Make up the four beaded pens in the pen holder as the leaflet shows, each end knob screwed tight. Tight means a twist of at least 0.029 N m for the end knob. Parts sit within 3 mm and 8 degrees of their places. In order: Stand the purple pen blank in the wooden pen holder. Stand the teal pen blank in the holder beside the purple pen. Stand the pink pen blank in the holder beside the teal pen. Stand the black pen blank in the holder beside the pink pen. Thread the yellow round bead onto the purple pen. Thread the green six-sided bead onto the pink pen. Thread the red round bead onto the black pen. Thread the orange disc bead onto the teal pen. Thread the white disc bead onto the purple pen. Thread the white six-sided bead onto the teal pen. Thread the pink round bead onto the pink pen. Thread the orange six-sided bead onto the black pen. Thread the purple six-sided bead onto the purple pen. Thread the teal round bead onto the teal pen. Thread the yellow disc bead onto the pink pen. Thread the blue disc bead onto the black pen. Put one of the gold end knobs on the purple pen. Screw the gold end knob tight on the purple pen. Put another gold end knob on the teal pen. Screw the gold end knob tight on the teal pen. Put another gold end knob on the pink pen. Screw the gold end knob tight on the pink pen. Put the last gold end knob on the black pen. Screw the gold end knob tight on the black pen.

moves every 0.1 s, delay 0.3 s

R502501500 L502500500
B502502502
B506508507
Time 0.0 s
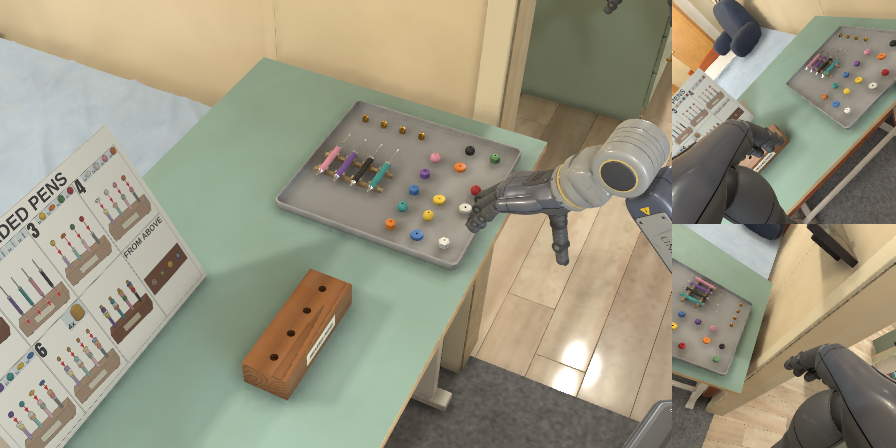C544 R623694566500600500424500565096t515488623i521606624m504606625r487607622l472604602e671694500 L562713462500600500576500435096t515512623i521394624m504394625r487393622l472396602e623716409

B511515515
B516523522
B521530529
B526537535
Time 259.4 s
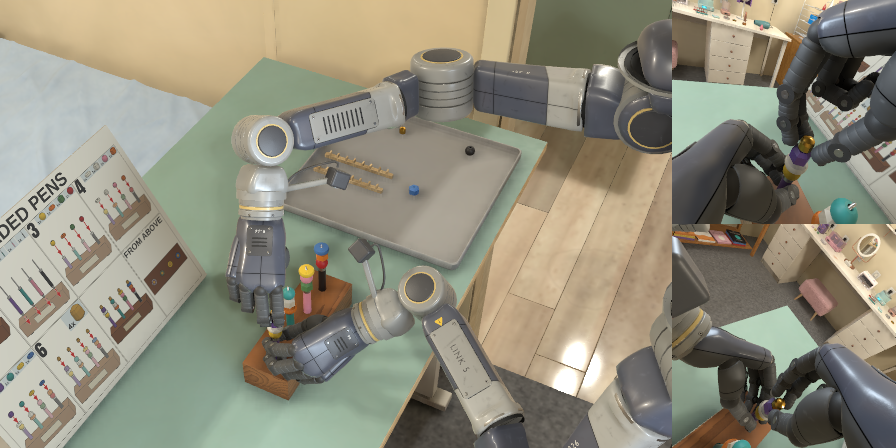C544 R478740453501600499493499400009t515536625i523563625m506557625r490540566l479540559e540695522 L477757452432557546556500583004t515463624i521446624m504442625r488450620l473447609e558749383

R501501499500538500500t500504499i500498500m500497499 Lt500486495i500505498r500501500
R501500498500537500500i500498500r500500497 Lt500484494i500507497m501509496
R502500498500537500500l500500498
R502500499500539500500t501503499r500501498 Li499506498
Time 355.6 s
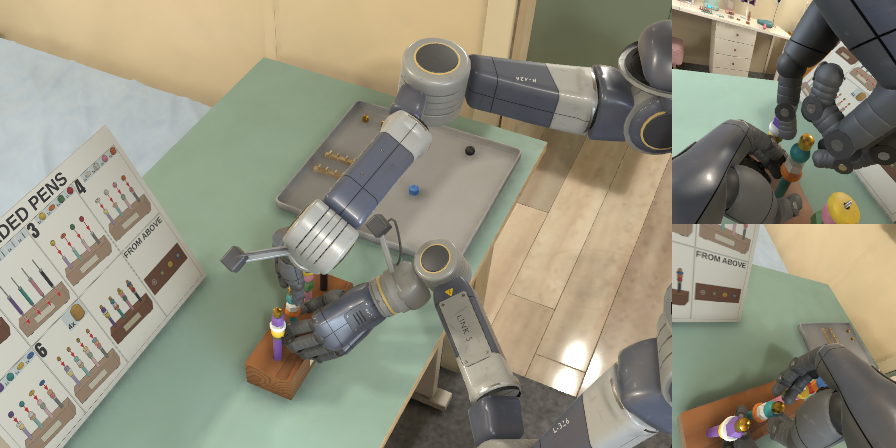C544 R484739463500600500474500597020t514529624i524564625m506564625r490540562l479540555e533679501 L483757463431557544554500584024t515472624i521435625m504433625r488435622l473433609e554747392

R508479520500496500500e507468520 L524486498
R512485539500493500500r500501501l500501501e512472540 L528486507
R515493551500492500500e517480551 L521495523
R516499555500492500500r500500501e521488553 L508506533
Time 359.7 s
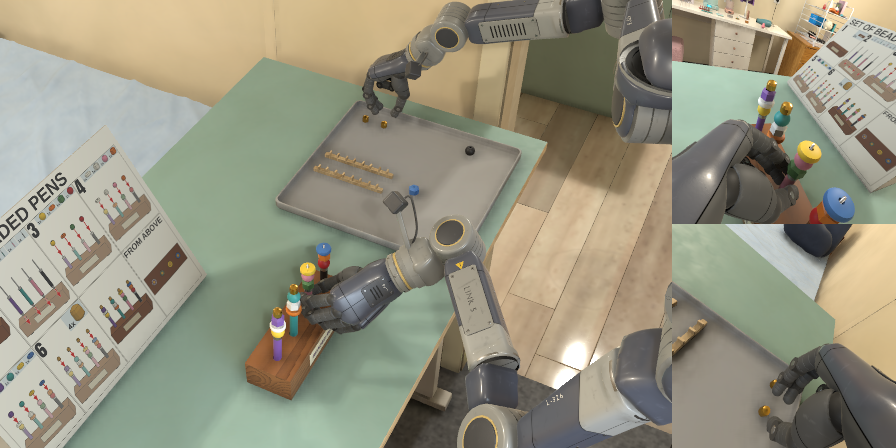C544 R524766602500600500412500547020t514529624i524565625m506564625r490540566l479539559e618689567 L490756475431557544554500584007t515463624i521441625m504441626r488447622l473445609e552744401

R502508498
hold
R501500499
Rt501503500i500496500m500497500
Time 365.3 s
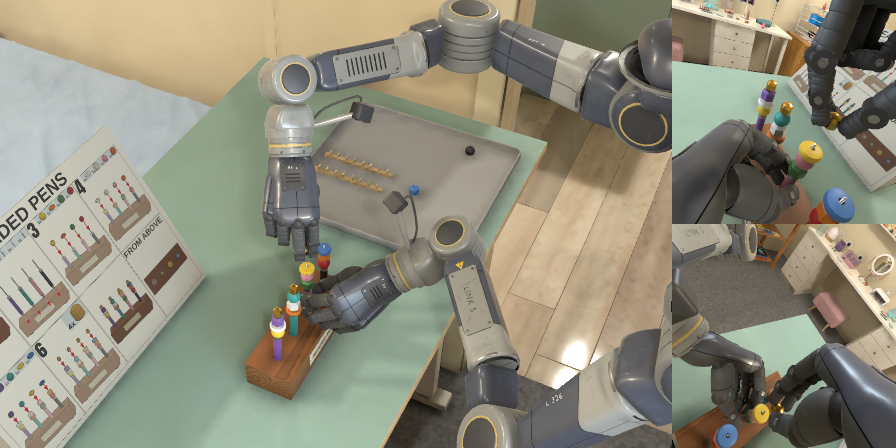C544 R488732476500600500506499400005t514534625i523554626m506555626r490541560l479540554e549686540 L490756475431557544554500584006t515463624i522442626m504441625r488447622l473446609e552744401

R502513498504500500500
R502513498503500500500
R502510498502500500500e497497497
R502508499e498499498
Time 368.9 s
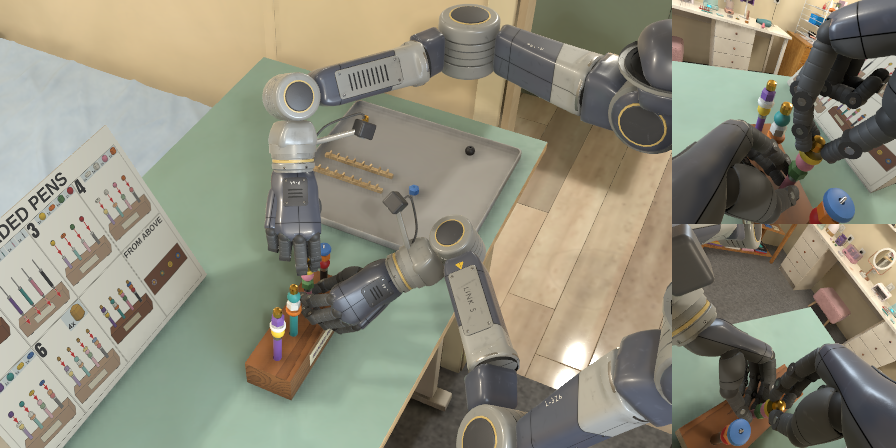C544 R489739476500600501500501400006t515536625i524557626m507558625r491540564l479539558e550690541 L490757475431557544554500584006t515463624i521442626m504442626r488447622l473446609e552744401

R501501499500538500500e509459504
R501501499500536500500
R501501499500533500500
R502501499500532500500e496477490
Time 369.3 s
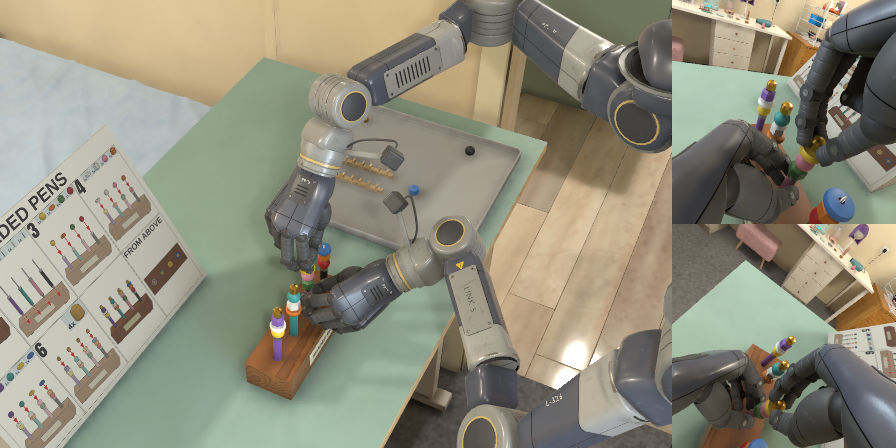C544 R489739476501600501441501419005t514537624i524556626m507557625r490541561l478540556e559680550 L490757475431557544554500584007t515463624i521442626m504441626r488447622l473446609e552744401

R502501499500533500500e493500494
R501501499500537500500e488515494
R501501499500540500500
R500501499500545500500t503506498 Lm501506497
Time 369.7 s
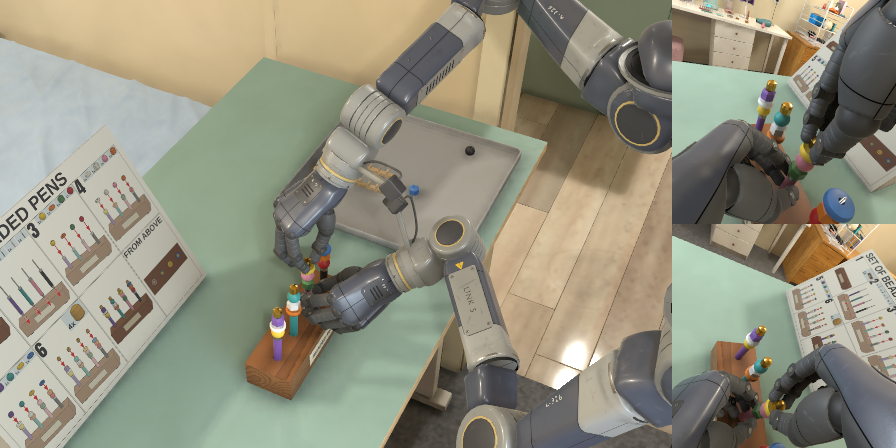C544 R489739476501600501409501458005t514537624i524556626m507557626r490541561l478541555e559665547 L490756475431557544554500584007t515463624i521442626m504441626r488447622l473446609e551744401

R500501499501551500500e471497464
R501501499501554500500e469498455
R501501499501555500500t502505499
R501501499500556500500t501502500i499498500m500499500e475510455
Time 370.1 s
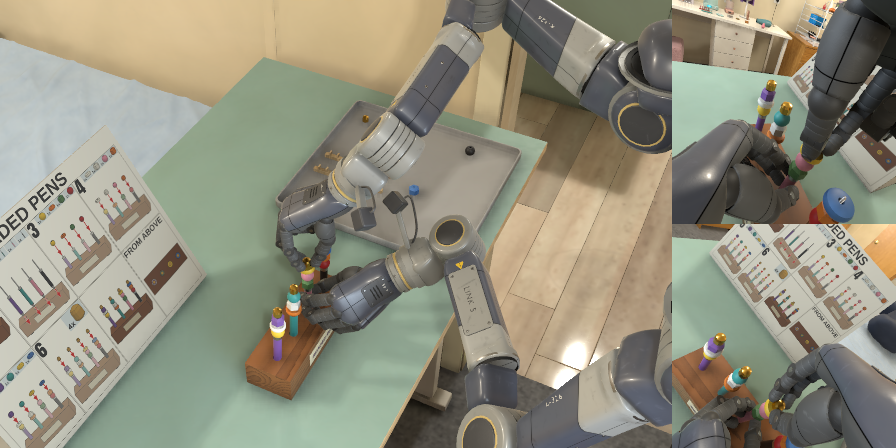C544 R489739476501600500400501510005t514537624i524556626m507557626r490541561l478541555e552668541 L490757475431557544554500584006t515463624i521442626m504442626r488447622l473446609e552744401

R501501499500556500500t499500500i500501500m500501500
R502501499501527500500t500499500i500502500m500502500
R502501500501482499500t500498500i500503500m500504500e506493512
R502501501500453500500t500496500i500504500m500505500
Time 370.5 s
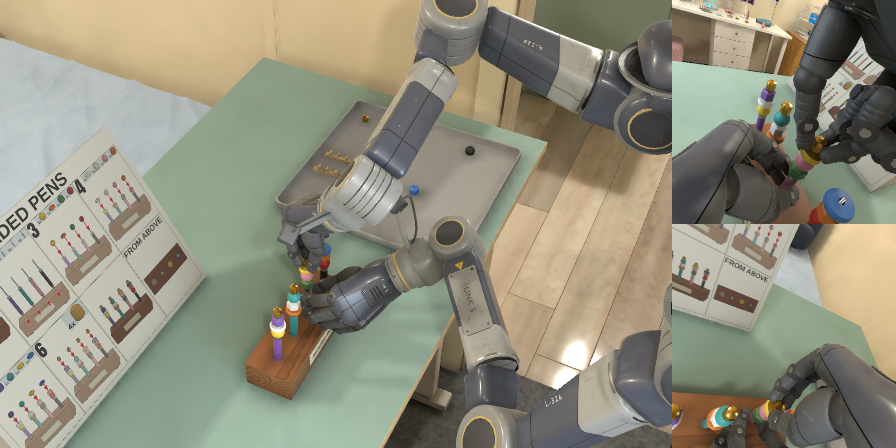C544 R489739476500600499448501586006t515536625i524556626m507557626r490541561l478541555e540670523 L490757475431557544554500584006t515463624i521442626m504442626r488447622l473446609e551744401

R502500502500445500500t500496500i500505500m500505500r500500502l500500501e524488545
R502500501500443500500t500496499i500504499l500500502e528490545
R502501499500443500500t500499500m500501500r500499503
R501500499499448500500i500500499r500499503l500500502e530502539
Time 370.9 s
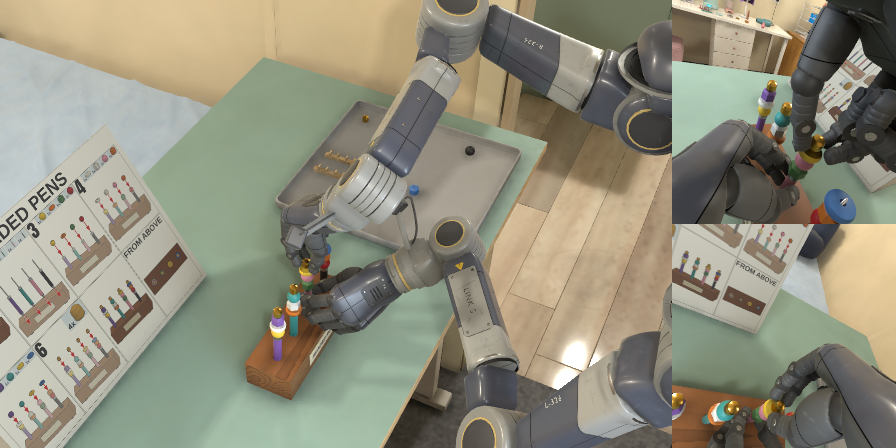C544 R489739476501600500426501567013t515533625i524560626m507561626r490541561l478541555e541670524 L490756475431557544554500584006t515463624i521442626m504442625r488447622l473446609e552744401

R501499499499455500500t500501500r500500502e525497528
R501499499499459501500r500500502
R501500499499462501500e515509517
R500500499499464501500l501499501
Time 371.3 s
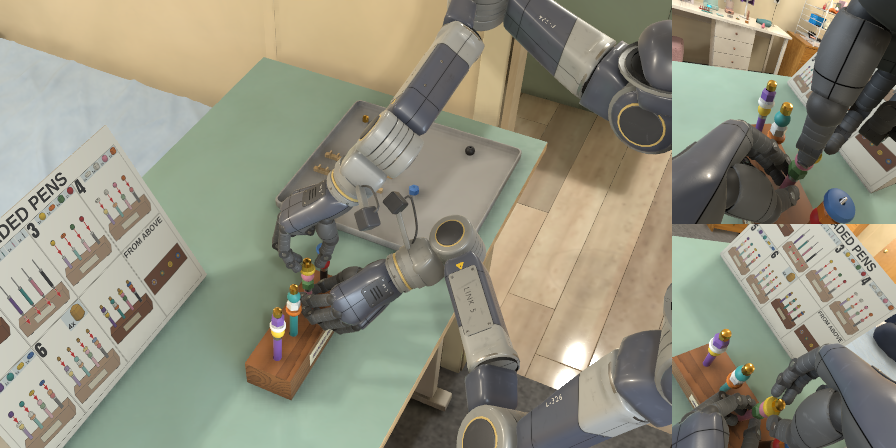C544 R489740476502600501400502495017t515531625i524563625m507563626r490540565l478540557e553668542 L490757475431557544554500584006t515463624i521442626m504442625r488447622l473446609e552744401

R500499499499465501500
R500499499499465501500e501546507 Li499509496m500505498
R500500500500462501500l500499501e497560499
R501501500500459500500t500501500m500497500e490558487
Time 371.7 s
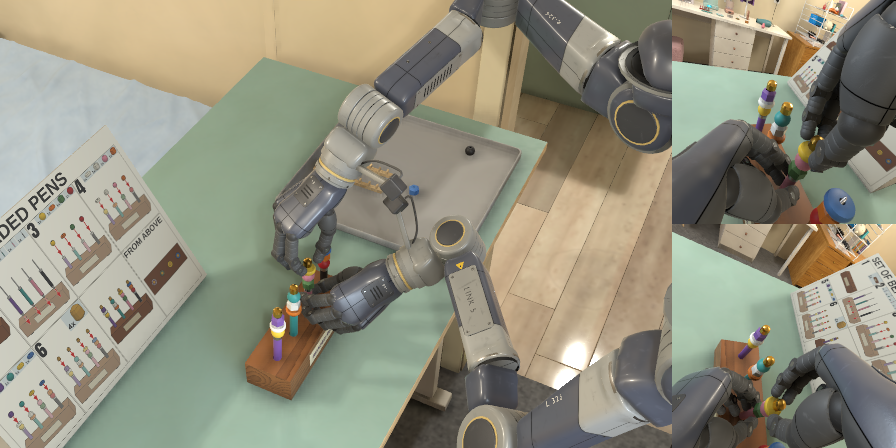C544 R489739476501600501418501443016t515531624i524562625m507563626r490540566l478540558e559671549 L490756475431557544554500584006t515463624i521442626m504442625r488447622l473446609e552744401

R501501499500455500500t500505500i500496501m500494500
R501501499500451500500 Lt502486495
R501500499500475500500t500505500i500495500m500494499l501500500 Lt502483494i499511496m500506498
R501501499501517500500t500504500i499493499m500499499 Lt502487496i499508497m500505498
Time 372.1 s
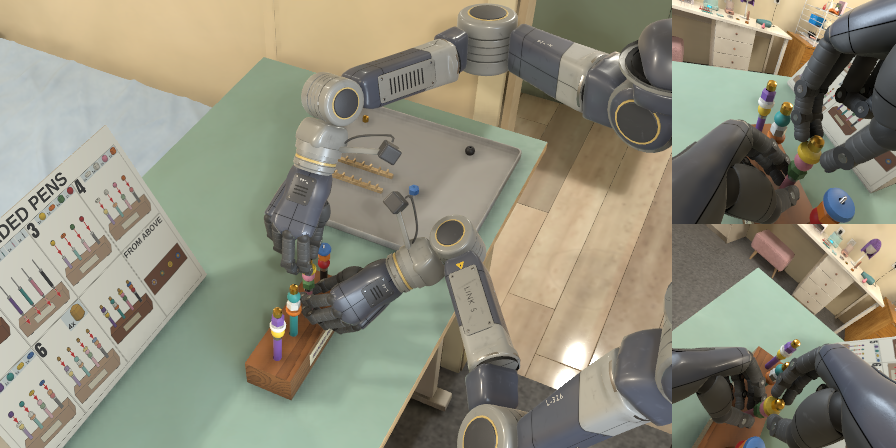C544 R489739476500600500455501411016t515531624i524562625m507562626r490540566l478539559e558694549 L490756475431557544554500584006t515463624i521442625m504442625r488447622l473446609e552744401

R502501501501542501500t500502499i499497499m499498499e521495523 Lt502484495i499510497
R503500501500545501500t501504498m499497499r500500498l500501498 Lt502486495i500509497
R502500500500543500500r500500497l500500497e513482515 Lt502487496i500508497
R501501499500541500500i499496499m500497499 Lt502488496i500509497
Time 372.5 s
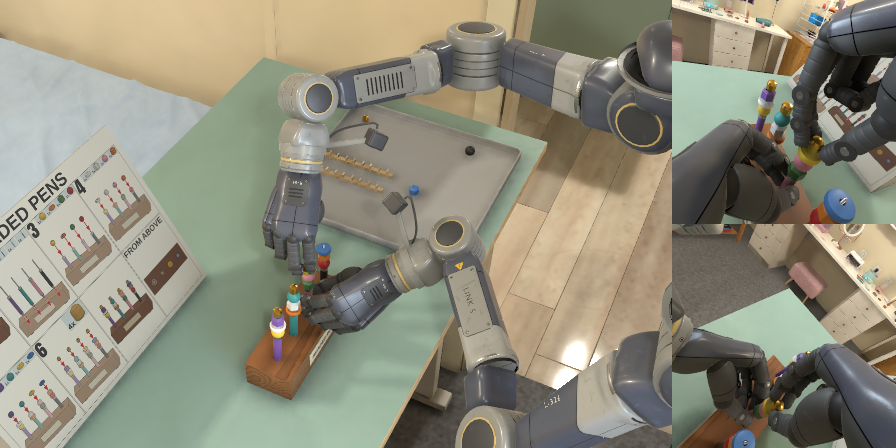C544 R489739476501600501473501404007t514535625i524557626m507558626r490540566l479539560e554698544 L490757475431557544554500584006t515464624i520442625m504442625r488447622l473446609e552744401

R501501498500540501500r500500497l500500498e500485502
R501501498501540500500r500501498l500501498
R501500499500542500500t500504500m500499500r500501498
R501500499500544500500
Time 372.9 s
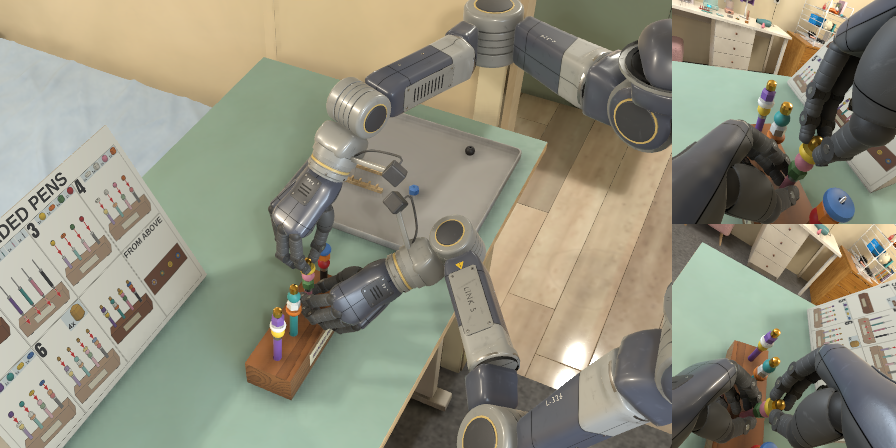C544 R489739476501600500421501439005t515536624i524558626m506556625r490540563l479539557e561691551 L490757475431557544554500584006t515463624i521442625m504442626r488447622l473446609e552744401

R501501498500547500500e474493474
R501501498501551500500
R500501499501555500500e467496458
R500501499500556500500
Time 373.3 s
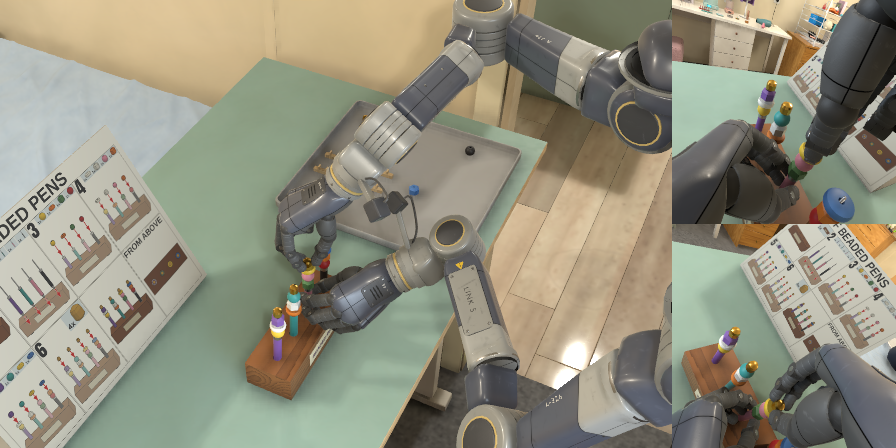C544 R489739476501600500400501498005t514536624i524557626m506556625r490541561l478540555e556688547 L490756475431557544554500584006t515463624i521442625m504442626r488447622l473446609e552744401

R501501499500556500500t501502499i500499499e473499451
R502501499501556499500t500501500i500501500m500501500e477485452
R502500499501531499500t500499500i500502500m500502500e488472470
R501500499500486500500t500497500i500503500m500503500e504472507
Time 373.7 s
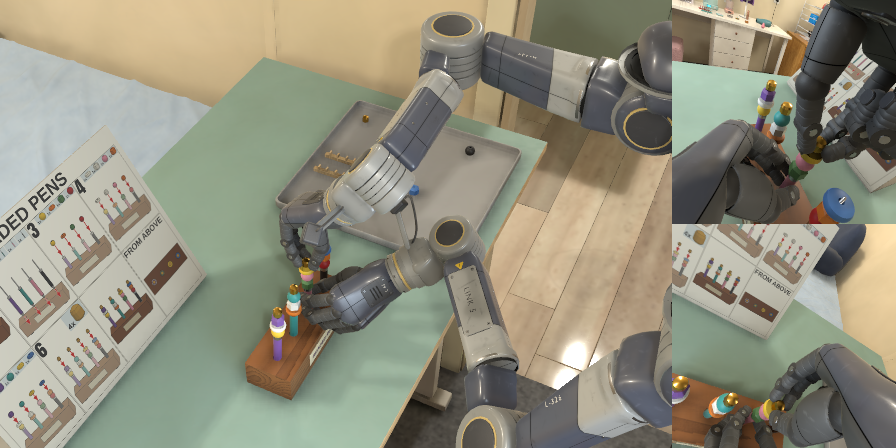C544 R489739476500600499430501571005t514536625i524557626m506556625r490541561l478540555e543687531 L490757475431557544554500584007t515463624i521442625m504442626r488447622l473446609e551745401

R501501501500455500500t500496500i500504500m500504500
R502501502500445500500t500496500i500504500m500505500r500500501l500500501
R502500501499444500500t501497499r500500502l500499502
R502500499499443500500t501499500r500499503l501499503e532502546
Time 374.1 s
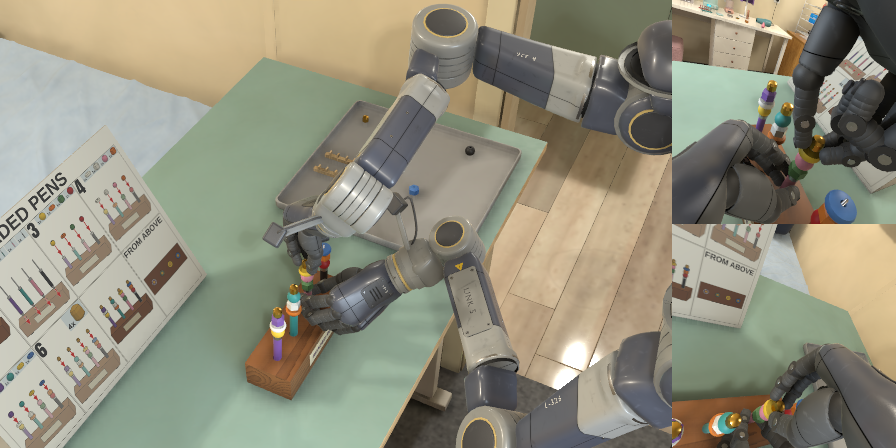C544 R489739475500600500451501587009t514534625i524559626m506558625r490541561l478540555e538678521 L490757474431557544554500584006t515464624i521442625m504442625r488447622l473446609e552744401

R501500498499446501500t501500500r500499503
R501500498499452501500r500500502e527505530
R501499499499456501500r500500502l500500502
R501499499499459501500
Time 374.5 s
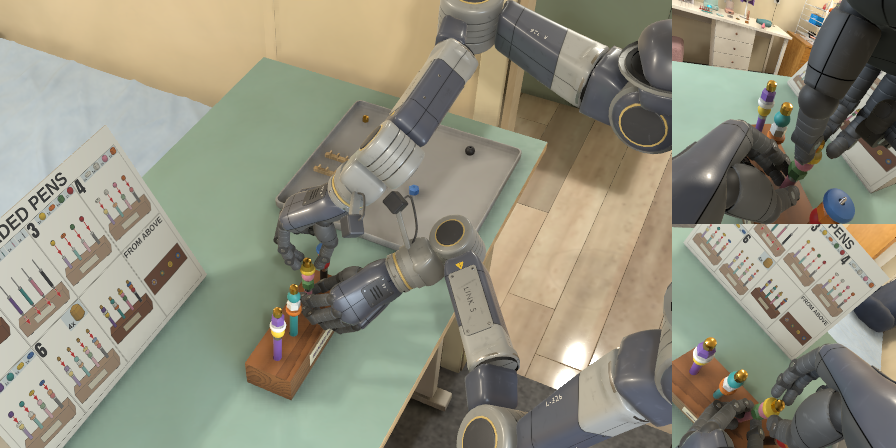C544 R489740476502600501401502514017t515530624i524563626m506562625r490540564l479539557e549677540 L490756475431557544554500584006t515463624i521442625m504442625r488447622l473446609e552744401

R500499499499461501500
R500499499499462501500
R500499499499462501500
R500500499499461501500e493534491
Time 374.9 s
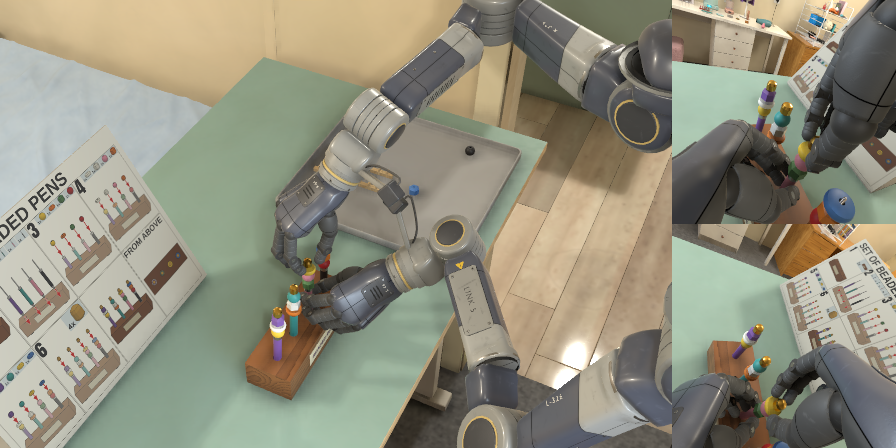C544 R489740476501600501412502452017t515531625i524563626m506562625r490540566l479539559e559680550 L490756475431557544554500584006t515463624i521442625m504442625r488447622l473446609e552744401

R500500499500459500500e486537482
R501501500500455500500
R501501499500452500500
R501500498500467501500
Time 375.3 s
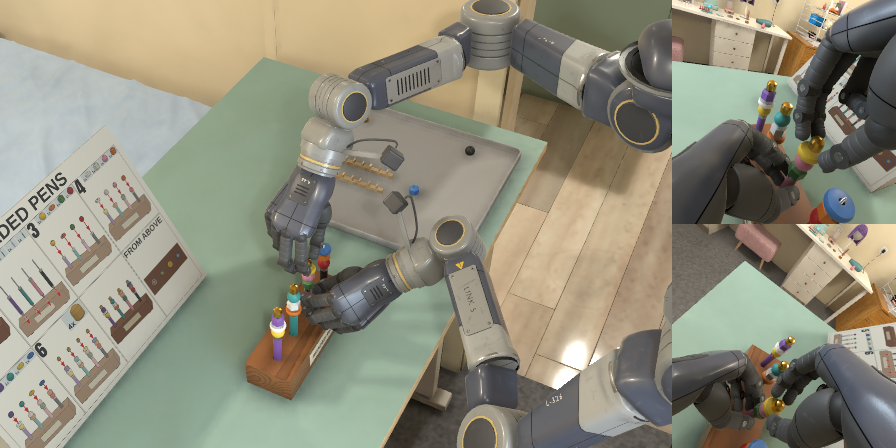C544 R489739476500600500446500416017t515531625i524563626m506562625r490540566l479539560e559692550 L490756475431557544554500584006t515463624i521442625m504442625r488447622l473446609e552744401

R501500498500487501500
Lt501487496m501504499
hold
hold
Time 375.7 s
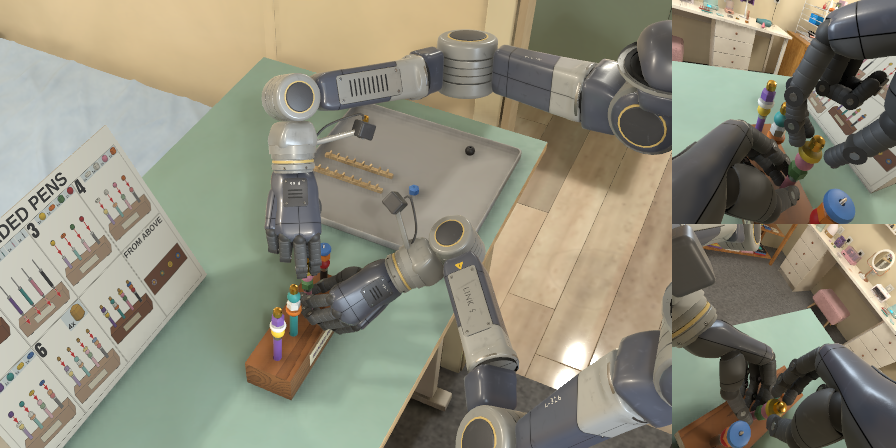C544 R489739476500600499506500400017t515531625i524563626m506562625r490540566l479539560e550698539 L490757475431557544554500584006t515463624i521442625m504442625r488447622l473446609e552744401

hold
R501501500501500500500t500506500i500494500m500495500
R501500500501504500500
R501500500501524500500t500506500i500494500m500495500
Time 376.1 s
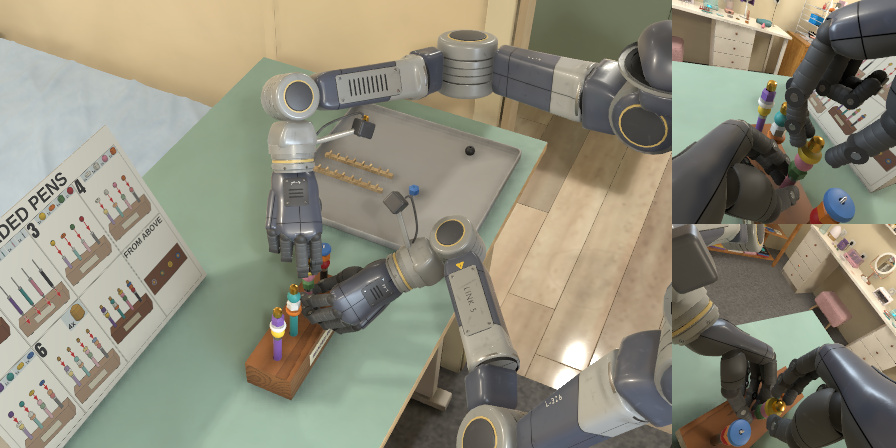C544 R489739476500600500506500400017t515531625i524563626m506562625r490540566l479539560e550698539 L490756475431557544554500584007t515463624i521442625m504442626r488447622l473446609e552744401

R502501500501543500500t500506500i500494500m500501500e523498526
R503501500500548500500t500504499i500498499m500499499
R502501499499546500500t501504498i499498499m500498499r500501498l500500498
R501501499500543500500m500496498r500500497
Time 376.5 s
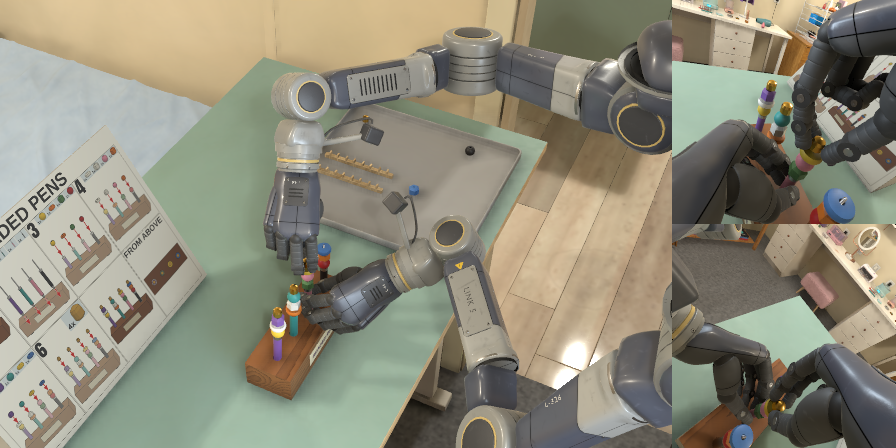C544 R489739476500600501491501400008t515535625i524558626m506558626r490540566l479539560e553699542 L490757475431557544554500584007t515463624i521442625m504442626r488447622l473446609e552744401

R501501499500542500500t502505499i499495499m500494499l501500497
R501500499500542500500r500500497
R501500499500542500500l501501498
R501501499500544500500
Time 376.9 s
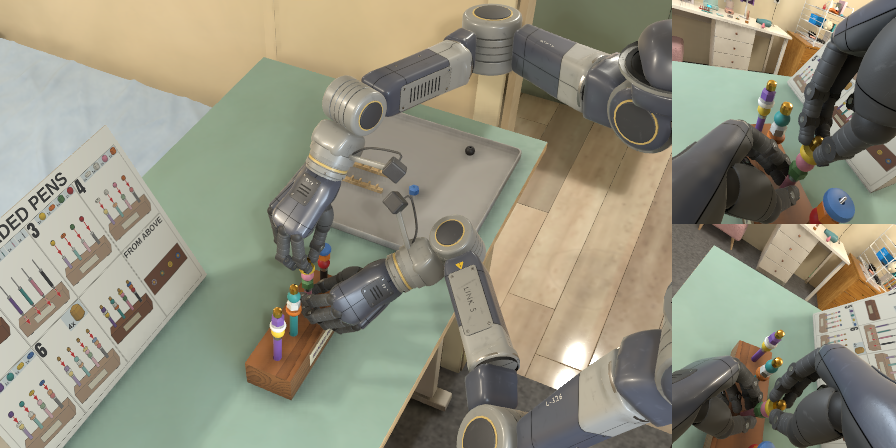C544 R489739477501600501425502434006t515537624i524557626m506558625r490540564l478539558e560695550 L490757475431557544554500584007t515463624i521442625m504442626r488447622l473446609e552744401

R501501499500546500500
R501501499500550500500e471495469
R501501499501554500500
R501501500501556500500t500506498m500497499r500501499l500500499e468497455
